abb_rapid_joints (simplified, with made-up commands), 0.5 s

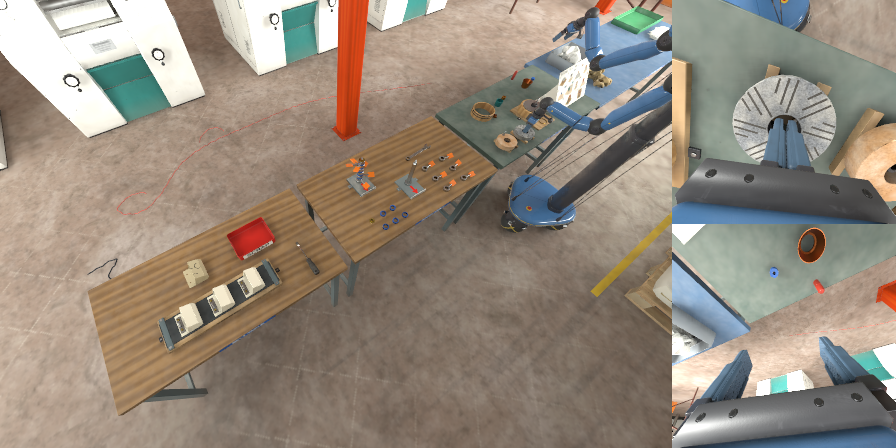R joints 46 36 95 0 -105 0, 502 -653 347, 32 -32 -89, 72 69 1, 94. L joints -20 13 82 0 -95 -1, 489 68 54, 0 0 -100, 36 93 0, 5. Torso joints 829. Base. Camera 1032 2100 1446, 21 -45 -87, -90 -44 1
T_ROB_R: MoveAbsJ [46.1,36.4,95.2,0.3,-104.8,0.2], v10, fine, tool0;
T_ROB_R: g_MoveTo 94.0;
T_ROB_L: MoveAbsJ [-19.8,12.7,82.1,0.1,-94.8,-1.4], v10, fine, tool0;
T_ROB_L: g_MoveTo 5.5;
Set_torso [829.1];
Set_base [0.0,0.0,0.0];

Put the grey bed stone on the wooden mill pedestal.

T_ROB_R: MoveAbsJ [46.1,36.4,95.1,0.3,-104.8,0.2], v10, fine, tool0;
T_ROB_L: MoveAbsJ [-19.8,12.8,81.0,0.1,-93.7,-1.4], v20, fine, tool0;
T_ROB_L: g_MoveTo 23.5;
Set_base [-0.1,0.1,0.0];
